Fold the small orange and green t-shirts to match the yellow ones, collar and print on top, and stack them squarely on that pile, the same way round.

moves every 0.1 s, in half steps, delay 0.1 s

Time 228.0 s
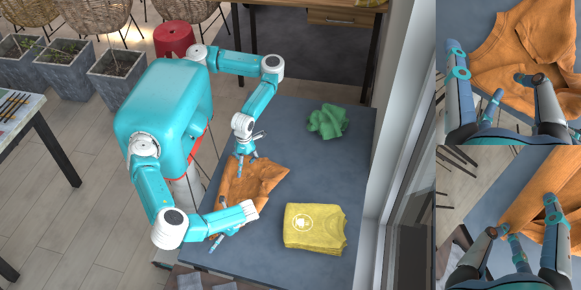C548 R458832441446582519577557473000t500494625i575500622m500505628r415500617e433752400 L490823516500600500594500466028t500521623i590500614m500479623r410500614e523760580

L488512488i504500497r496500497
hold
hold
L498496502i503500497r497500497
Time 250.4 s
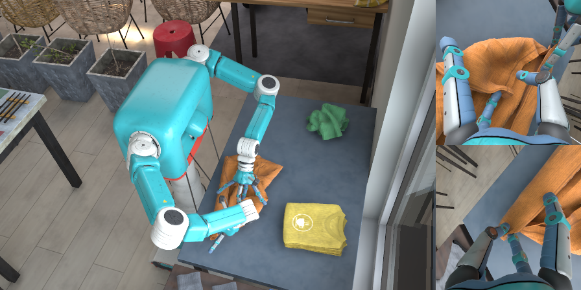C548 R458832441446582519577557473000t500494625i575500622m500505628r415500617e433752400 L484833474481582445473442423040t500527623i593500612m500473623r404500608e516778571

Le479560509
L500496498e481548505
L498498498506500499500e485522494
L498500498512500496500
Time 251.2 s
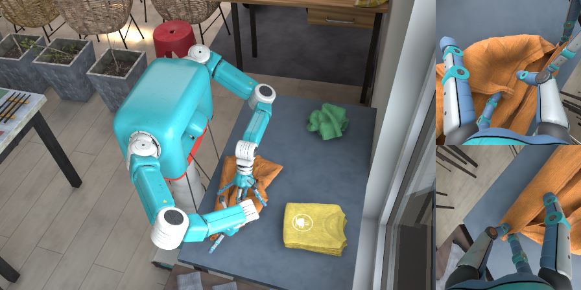C548 R458832441446582519577557473000t500494625i575500622m500505628r415500617e433752400 L484834474485589458470455416040t500527623i593500612m500473623r404500608e510786567

L495502497525500492500
L495502497525500490500
L497504496525500490500
L497504496523500492500
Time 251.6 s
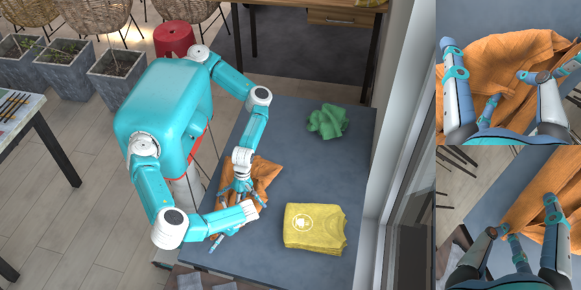C548 R458832441446582519577557473000t500494625i575500622m500505628r415500617e433752400 L484835474491596475468473409040t500527623i593500612m500473623r404500608e507780558

L497502496519500493500
L498500498513500494500e484482474
hold
hold
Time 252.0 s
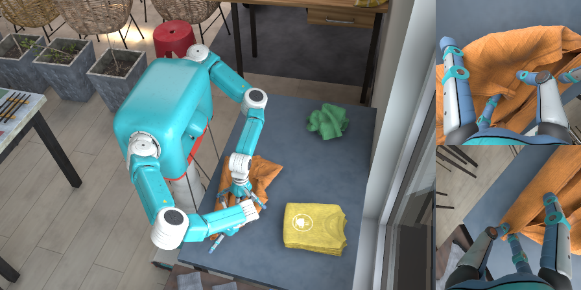C548 R458832441446582519577557473000t500494625i575500622m500505628r415500617e433752400 L484836473495599487467486406040t500527623i593500612m500473623r404500608e502776550

hold
hold
L500498502t500496501m500505500
L501500504
L501500506t500496500m500505500
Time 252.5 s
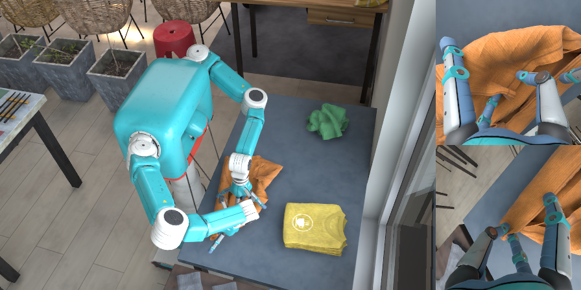C548 R458832441446582519577557473000t500494625i575500622m500505628r415500617e433752400 L484836473495599487468486406037t500525623i593500612m500475623r404500608e502776550

L501500506t500494500m500506500
L503500506t500494500m500505500
L501500506t500495500m500506500
L501498508t500494500m500506500
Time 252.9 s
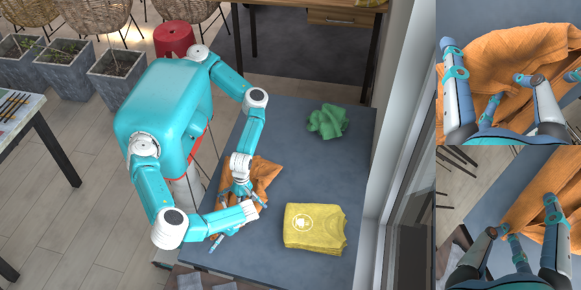C548 R458832441446582519577557473000t500494625i575500622m500505628r415500617e433752400 L484836475495599487468486406024t500518623i593500612m500481623r404500608e503776551

L501498508t500494500m500506500
L503500506t500495500m500506500
L503500506t500494500m500506500
L501498506t500494500m500506500
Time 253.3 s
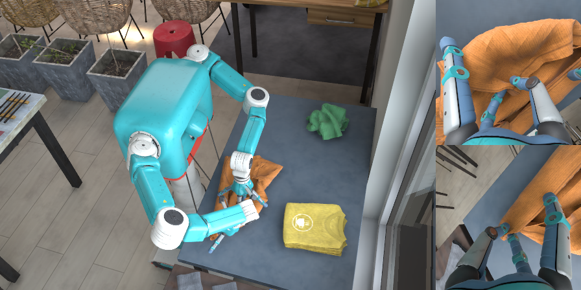C548 R458832441446582519577557473000t500494625i575500622m500505628r415500617e433752400 L485837476495599487468486406011t500512623i593500612m500487624r404500608e504776552

L501498506t500494499m500506499
Lt500494499m500507499
Lt500495500m500507500
Lt500495500m500507502
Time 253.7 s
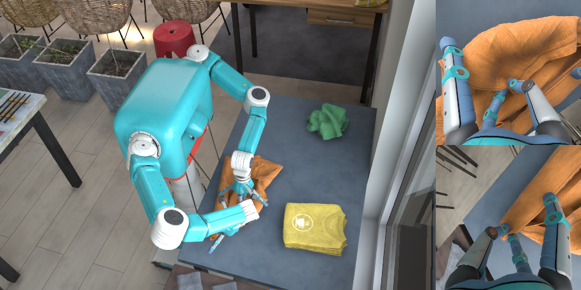C548 R458832441446582519577557473000t500494625i575500622m500505628r415500617e433752400 L486837477495599487468486406001t500506624i593500612m500492624r404500608e504776553

Lt500493499m500509500
Lt500490494i503500497m500516492r500500501
Lt500476484i501500499m500536476r503500503
Lt500466471i498500501m500549455r505500504
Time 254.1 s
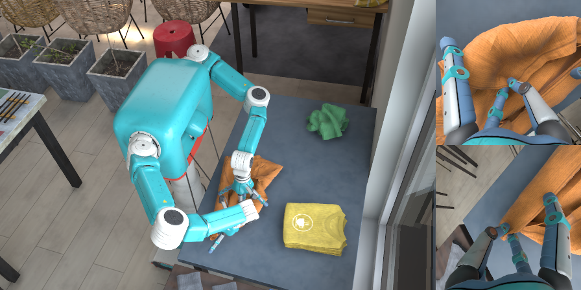C548 R458832441446582519577557473000t500494625i575500622m500505628r415500617e433752400 L486837477495599487468486406000t500506626i593500612m500494627r403500608e504776553

Lt500464468i496500503m500552448r507500506
Li496500503r506500505
Li497500502r505500503
hold
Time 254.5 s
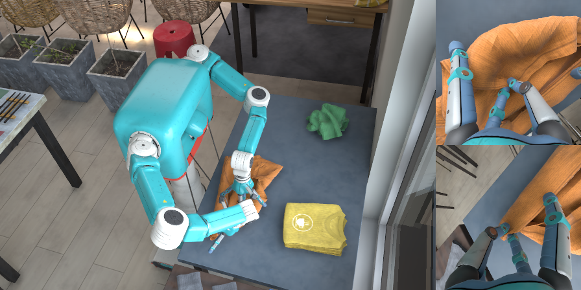C548 R458832441446582519577557473000t500494625i575500622m500505628r415500617e433752400 L486837477495599487468486406000t500506626i586500617m500496627r411500615e504776553

Lr503500502
Li501500499r505500503
Lr506500503
R498496500 L498496500r504500502
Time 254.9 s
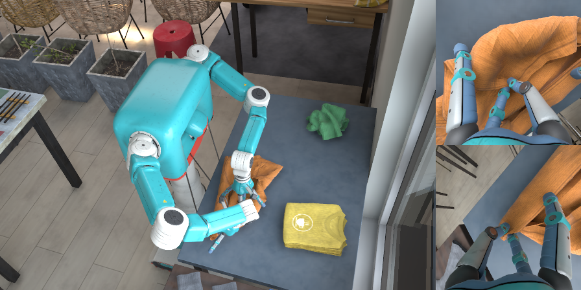C548 R458832441446582519577557473000t500494625i575500622m500505628r415500617e433752400 L486837477495599487468486406000t500506626i582500619m500496627r417500618e504776553

R499488504500498498500 L502488502r504500502
R499480508501498494500 L505480503498498500500r504500502
R498472514501496492500 L507472503496494499500
R499466516501494492500 L509466505496494499500r503500501
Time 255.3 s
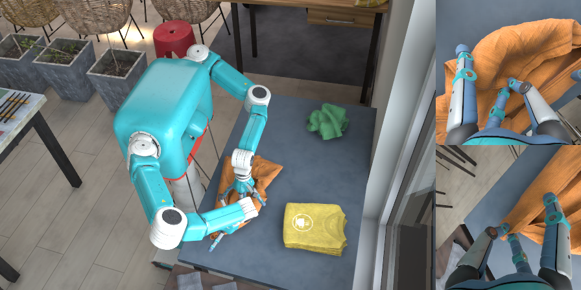C548 R458829442448583519579555474000t500494625i575500622m500505628r415500617e432751400 L486834477495599486469485406000t500506626i581500620m500496627r422500621e505775554

R497458521498494490500 L511458506496494499500r502500501
R498452525498494488500 L515452508494492499500
R498446529500492486500 L517446507494490499500
R499442533499492484500 L520442511494490499500
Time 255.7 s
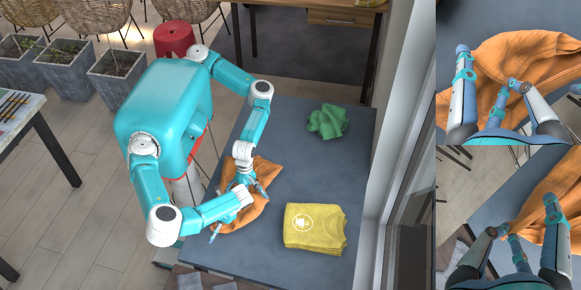C548 R458821447454587515585548478000t500494625i575500622m500505628r415500617e430746399 L490825478497598482474482405000t500506626i581500620m500496627r424500622e509772557

R500438536499490482500 L522436513492490499500
R503434542501488480500 L527432514490488500500
R507434545503490481500 L529430518489488498500
R510434549507492481500e502464510 L531430519491488495500
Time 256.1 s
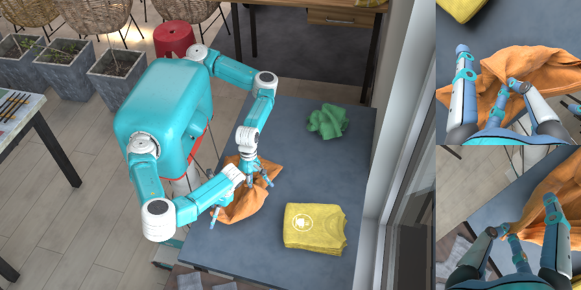C548 R459808455466593512592536485000t500494625i575500622m500505628r415500617e428739400 L495812481500597475482475405000t500506626i581500620m500496627r424500622e514766562

R510436551511492482500 L534434521491488495500
R511438555513494482500 L534436523489490494500
R513440557513494482500 L536436525489490494500
R515440558513494482500 L539436526491490493500
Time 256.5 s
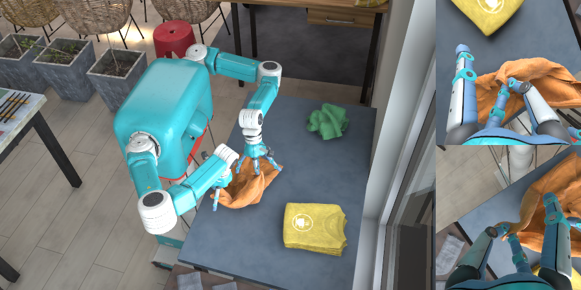C548 R462795466478596518597524492000t500494625i575500622m500505628r415500617e429732402 L503798485506594468488469406000t500506625i581500620m500496627r424500622e519759569

R516442560514494484500 L539438528491490493500
R516442562514492484500 L539440528489490492500
R518444564513494482500 L541442530489490492500
R519446566513494482500 L544440534491490493500
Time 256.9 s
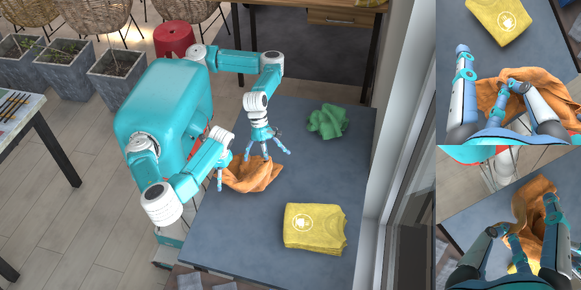C548 R467782480489596527599511499000t500494625i575500622m500505628r415500617e432728405 L512785491514591461493462408000t500505625i581500620m500496627r424500622e522753578

R517446566516494483500e524474523 L544442536491490493500
R519446568516494483500 L544444536489490494500t500466469
R519448568513494482500 L542444536489490494500
R519450570513492482500 L542446538491488493500
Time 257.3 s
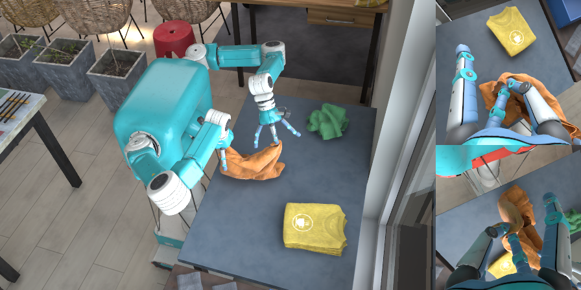C548 R471771494500593536600498504000t500494625i575500622m500505628r415500617e438722410 L522773498521587455498455411000t500505625i581500620m500497627r424500622e525748588

R521450568513494482500 L542446538491490491500
R521450570513494482500 L542446538491490491500
R519452570515494481500 L540448538489490494500
R519452570515494481500e524478535 L541450540489490494500
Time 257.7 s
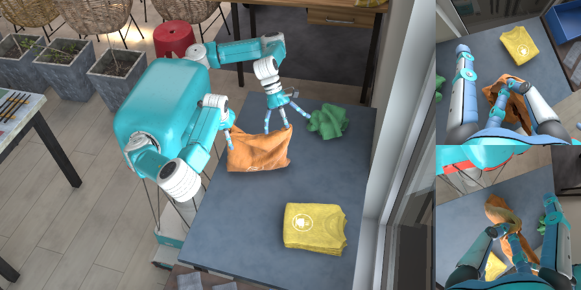C548 R476761509511589545598484508000t500494625i575500622m500505628r415500617e445718417 L531762506530582451503448414000t500504624i581500620m500497627r424500622e526744598

R521452568513494482500e522476537 L541450540489490494500
R521452568513494482500e525478541 L539448540489490492500
R521452568511494482500e525478543 L539450540489490494500
R519454568509494480500e522474547 L539452542489490494500t500467470
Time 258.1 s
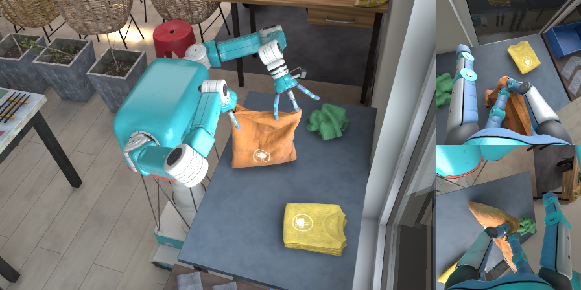C548 R482751524520582554595470510000t500494625i575500622m500505628r415500617e451713425 L540751515538576447506441419000t500504624i581500620m500496627r424500622e525741607

R519454570507496479500 L537454545489490494500
R519454570507496479500 L538454547489490494500
R521456568507496479500 L538454547489490494500
R521456568509496478500 L540454546489490494500
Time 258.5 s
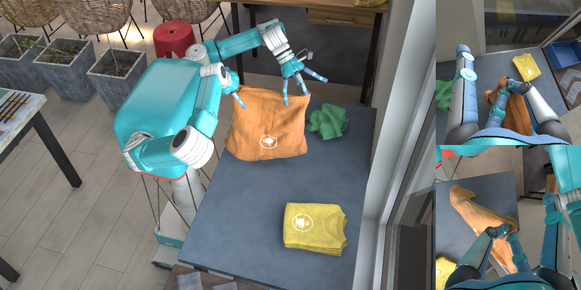C548 R487741539530575559589456511000t500494625i575500622m500505628r415500617e455707436 L549742525545570444509434425000t500504624i581500620m500496627r424500622e524740616

R521458570509496480500 L540458546489492494500
R521458572507496481500 L538458549489492494500
R521460570507496481500e507478556 L536460549491490493500
R518462564507496481500 L534462547491490493500
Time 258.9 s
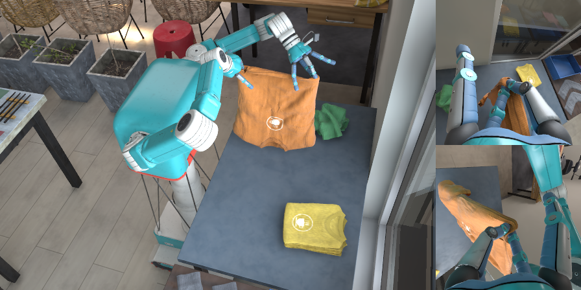C548 R492733554538567564581443511000t500494625i575500622m500505628r415500617e459703448 L558733535551563442510428431000t500503624i581500620m500496627r424500622e522739624

R517466558505496483500 L531466544491492495500
R516470552506496485500 L529470540491494495500
R513474546506498487500 L526474534491494495500
R511478541504498487500 L521478531493494497500
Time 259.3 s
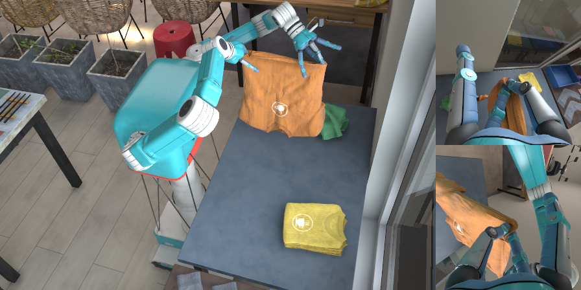C548 R497726566544559568573433511000t500495625i575500622m500505628r415500617e460700459 L565726544557557441511423437000t500504624i581500620m500496627r425500622e520738631

R508480537504498489500 L516480526495496497500
R507482531505498491500 L514482522495496497500
R504486524503498493500 L513486516
R502490516501498496500 L508490511498498498500
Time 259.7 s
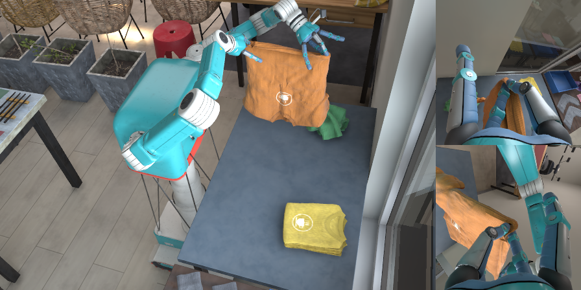C548 R500722573548554570568427509000t500495625i575500622m500505628r415500617e460699466 L568723550560554440512421440000t500504624i581500620m500496627r425500622e518738634

R497494509 L503494506
hold
hold
hold
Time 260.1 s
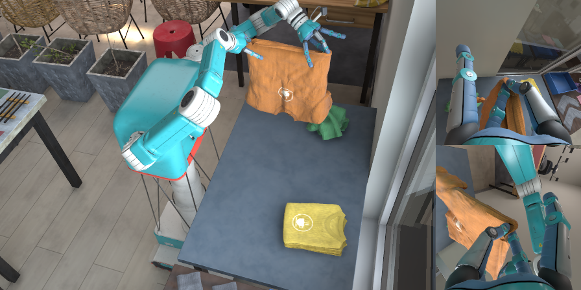C548 R500721575548553570567426509000t500495625i575500622m500505628r415500617e461699468 L569722551560553440512420441000t500504624i581500620m500496627r425500622e518738635

hold
hold
hold
hold
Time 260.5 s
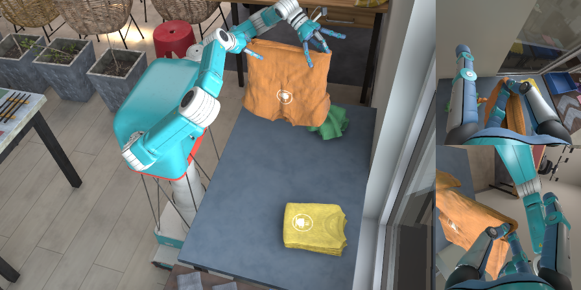C548 R500721575548553570567426509000t500495625i575500622m500505628r415500617e461699468 L569722551560553440512420441000t500504624i581500620m500496627r425500622e518738635

hold
hold
hold
hold
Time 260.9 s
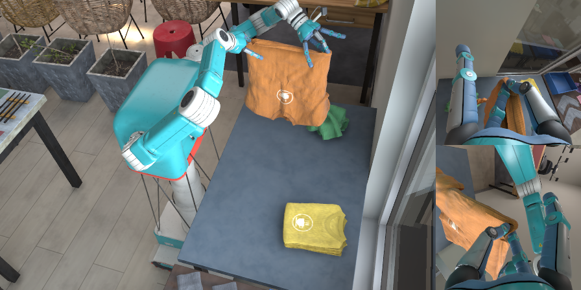C548 R500721575548553570567426509000t500495625i575500622m500505628r415500617e461699468 L569722551560553440512420441000t500504624i581500620m500496627r425500622e518738635

hold
hold
hold
hold
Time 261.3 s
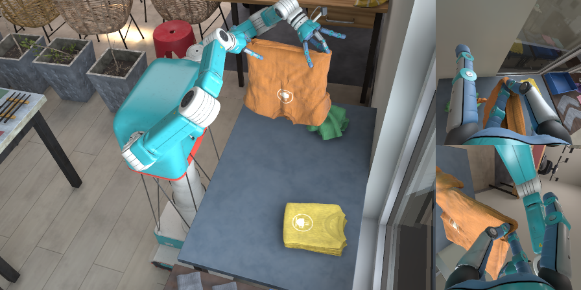C548 R500721575548553570567426509000t500495625i575500622m500505628r415500617e461699468 L569722551560553440512420441000t500504624i581500620m500496627r425500622e518738635

hold
hold
hold
hold
hold
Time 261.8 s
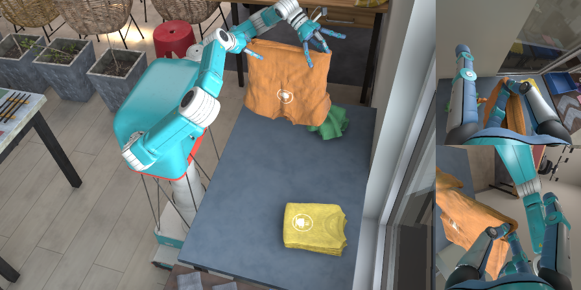C548 R500721575548553570567426509000t500495625i575500622m500505628r415500617e461699468 L569722551560553440512420441000t500504624i581500620m500496627r425500622e518738635

hold
hold
hold
hold
hold
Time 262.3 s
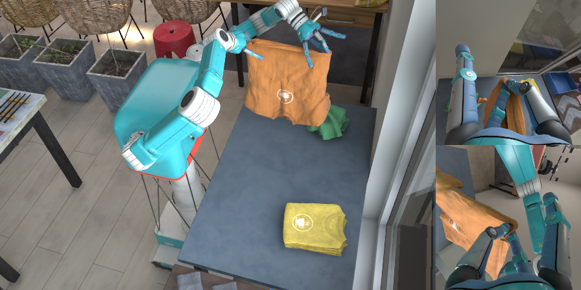C548 R500721575548553570567426509000t500495625i575500622m500505628r415500617e461699468 L569722551560553440512420441000t500504624i581500620m500496627r425500622e518738635

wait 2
B494500500
B480500500
B467500500
B462500500
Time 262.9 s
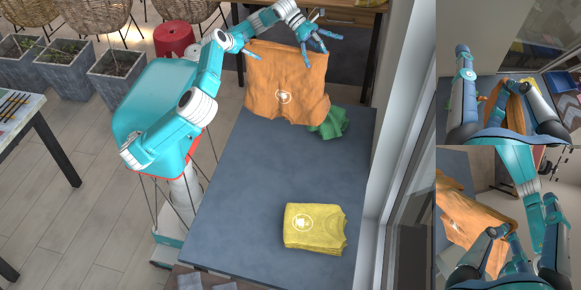C548 R496722576548553570567427509000t500495625i575500622m500505628r415500617e457699469 L565723552560554441512421441000t500504624i581500620m500496627r425500622e514738637

B467500500
B480500500
hold
hold
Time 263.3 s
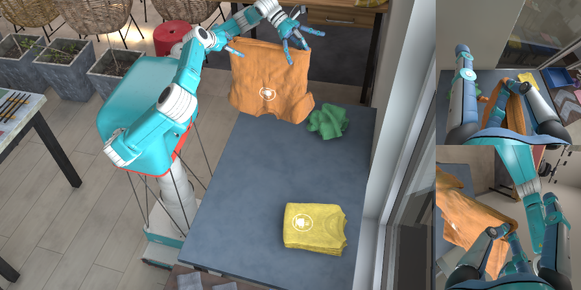C548 R483721581548553570567426509000t500495625i575500622m500505628r415500617e445699473 L553721557560553440511420441000t500504624i581500620m500496627r425500622e502738641

hold
hold
hold
hold
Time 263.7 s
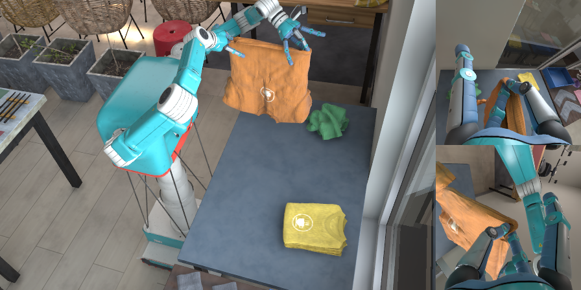C548 R483721581548553570567426509000t500495625i575500622m500505628r415500617e444699473 L553722557560553440511420441000t500504624i581500620m500496627r425500622e501738641

hold
hold
R496498501500500500500 L496496501
R498498500
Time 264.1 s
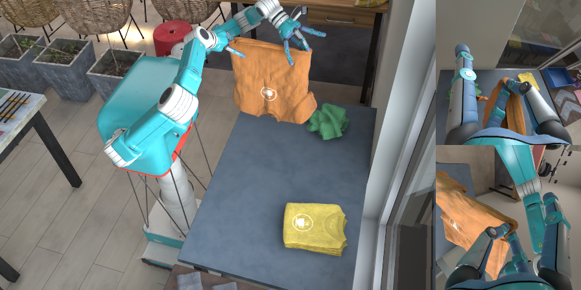C548 R484721581548553570567426509000t500495625i575500622m500505628r415500617e444699473 L553722557560553440512420441000t500504624i582500620m500496627r425500622e501738641

hold
hold
hold
hold
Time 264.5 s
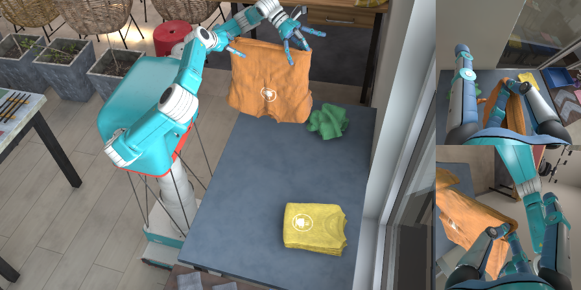C548 R484721581549553570567426509000t500495625i575500622m500505628r415500617e445699473 L553722557560553440512420441000t500504624i582500620m500496627r425500622e501738641

hold
hold
hold
hold
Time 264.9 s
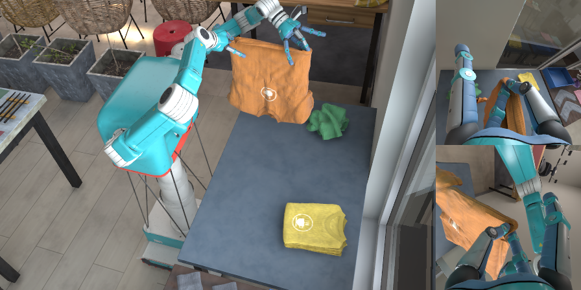C548 R484721581549553570567426509000t500495625i575500622m500505628r415500617e445699473 L553722557560553440512420441000t500504624i582500620m500496627r425500622e501738641

hold
hold
hold
hold
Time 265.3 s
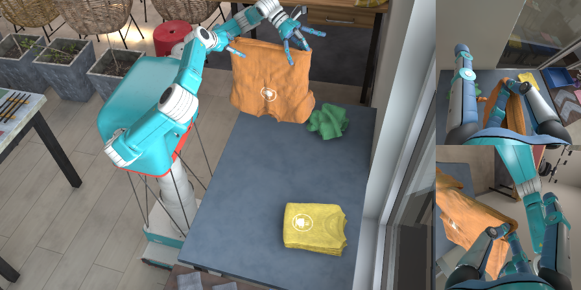C548 R484721581549553570567426509000t500495625i575500622m500505628r415500617e445699473 L553722557560553440512420441000t500504624i582500619m500496627r425500622e501738641

hold
hold
hold
hold
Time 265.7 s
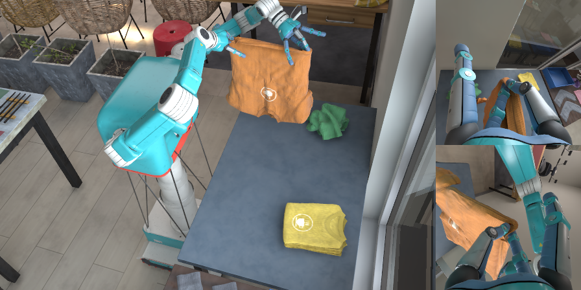C548 R484721581549553570567426509000t500495625i575500622m500505628r415500617e445699473 L553722557560553440512420441000t500504624i582500619m500496627r425500622e501738641

hold
hold
hold
hold
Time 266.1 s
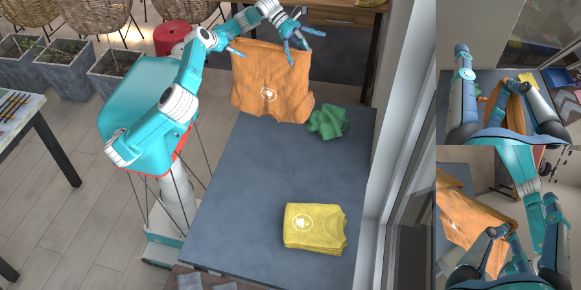C548 R484721581548553570567426509000t500495625i575500622m500505628r415500617e445699473 L553722557560553440512420441000t500504624i582500619m500496627r425500622e501738641

hold
hold
hold
hold
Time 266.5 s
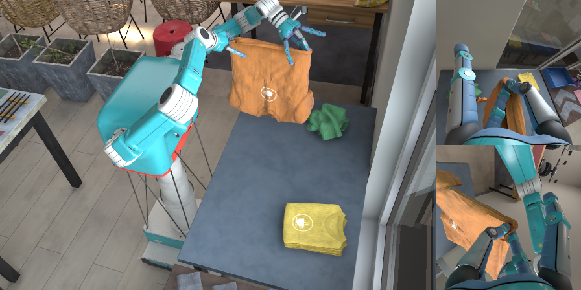C548 R484721581548553570567426509000t500495625i575500622m500505628r415500617e445699473 L553722557560553440512420441000t500504624i582500619m500496627r425500622e501738641

hold
hold
hold
hold
hold
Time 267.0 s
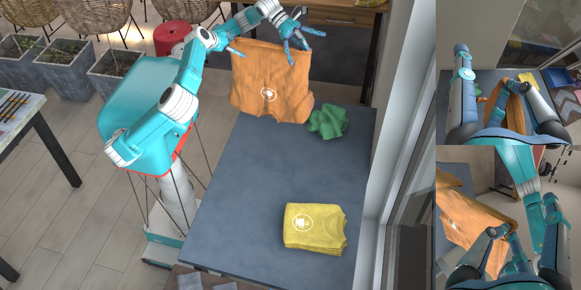C548 R484721581548553570567426509000t500495625i575500622m500505628r415500617e445699473 L553722557560553440512420441000t500504624i583500619m500496627r425500622e501738641

hold
R493504497 L497504496
R493510495498500502500 L497510492
R493514491497500505500 L494514491502500502500
R492520489497500505500 L494518487
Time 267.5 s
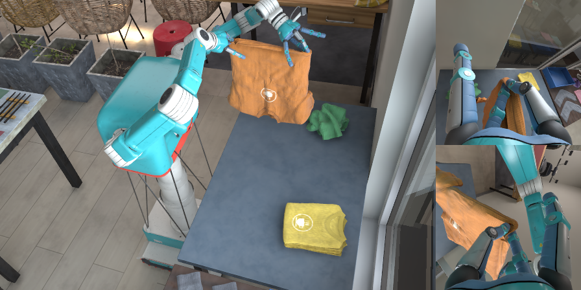C548 R484723580548554569568427510000t500495625i575500622m500505628r415500617e445700473 L553723556560553440512420441000t500504624i583500619m500496627r425500622e502739641

R490524485497502505500 L494524485502500502500
R489528483497502507500 L493528481
R487532480495502507500 L491530479502500502500
R486536476495502509500 L488532474503500504500
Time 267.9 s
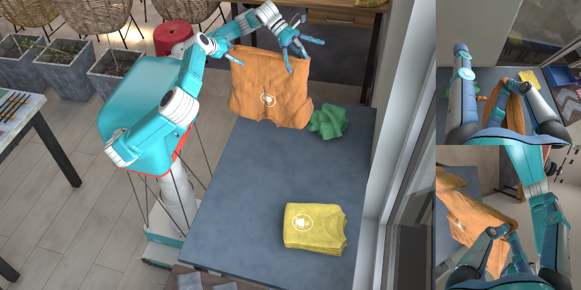C548 R483729577547557567570430510000t500495625i575500622m500505628r415500617e445700471 L551729553560555441513422439000t500504624i583500619m500496627r425500622e502741640

R485538472496502511500 L487536470503498504500
R485540468494502513500 L486540466503500504500
R484542462493504517500e500506474 L486542462505502505500
R483542456491506520500 L483542458504502510500
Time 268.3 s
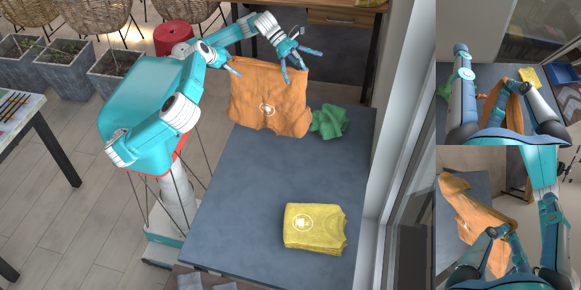C548 R480737571544563564576436512000t500495625i575500622m500506628r415500617e446702467 L549737547558558443515423438000t500504624i583500619m500496627r425500622e504743637

R480542452491506522500 L483540454504502510500
R478544451491506522500 L482544452504502510500
R480544452491508522500 L482542452504502510500
R480544452489510520500 L482542452503502508500
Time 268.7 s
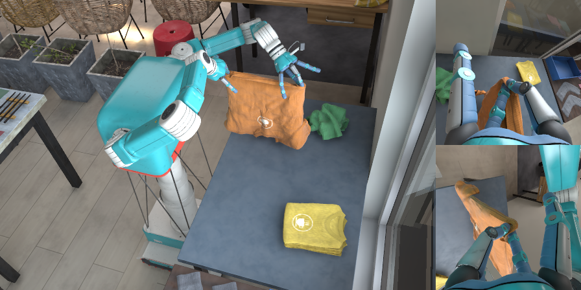C548 R477747561537573558585448511000t500495625i575500622m500506628r415500617e446704460 L546747537553564443519426435000t500504624i583500619m500496627r425500622e507746631

R479544455489510518500m500448447 L483542454501502506500
R481544454488510516500 L483544454501502508500
R480544452488510516500 L483542454501502508500
R482542452488510516500e492504477 L483542454499502506500
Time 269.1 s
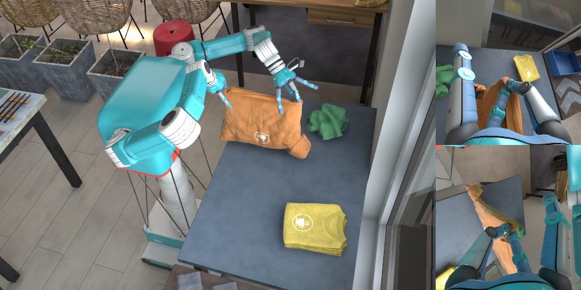C548 R473757551531581549591460508000t500495625i575500622m500506628r415500617e446706455 L542757527548567444523429434000t500504624i583500619m500496627r425500622e509750623

R483544454488510516500 L483542454499502506500
R481544456490510516500 L483542456501502508500
R481544454490510516500 L483542456501502508500
R483542454488512516500 L483544454501502506500
